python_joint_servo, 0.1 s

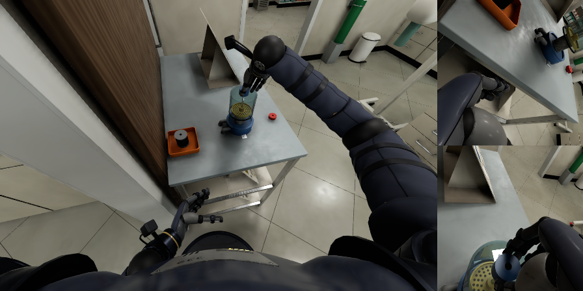R joints 66 30 -55 99 36 -94 80, 634 -130 202, 12 24 -96, 90 -43 0, 29, tips 15 22 124, 21 66 126, 4 66 126, -13 59 122, -27 61 109. L joints -45 24 -30 139 -6 -23 106, 260 9 55, 28 -95 -17, -84 -33 43, 96, tips 15 12 123, 21 -106 124, 4 -106 125, -13 -107 122, -28 -104 102. Torso joints 721. Camera 122 -4 572, 57 -3 -82, -6 -100 0
right.servo_j([1.157, 0.526, -0.957, 1.721, 0.630, -1.634, 1.392])
right.gripper.move(0.029)
right.move_thumb(0.015, 0.022, 0.124)
right.move_index(0.021, 0.066, 0.126)
right.move_middle(0.004, 0.066, 0.126)
right.move_ring(-0.013, 0.059, 0.122)
right.move_little(-0.027, 0.061, 0.109)
left.servo_j([-0.781, 0.423, -0.530, 2.425, -0.113, -0.401, 1.848])
left.gripper.move(0.096)
left.move_thumb(0.015, 0.012, 0.123)
left.move_index(0.021, -0.106, 0.124)
left.move_middle(0.004, -0.106, 0.125)
left.move_ring(-0.013, -0.107, 0.122)
left.move_little(-0.028, -0.104, 0.102)
torso.move(0.721)

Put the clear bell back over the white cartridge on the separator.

right.servo_j([1.159, 0.526, -0.956, 1.722, 0.632, -1.636, 1.392])
right.gripper.move(0.015)
right.move_thumb(0.016, 0.040, 0.120)
right.move_index(0.020, 0.055, 0.123)
right.move_middle(0.004, 0.060, 0.123)
left.servo_j([-0.782, 0.422, -0.530, 2.425, -0.114, -0.400, 1.848])
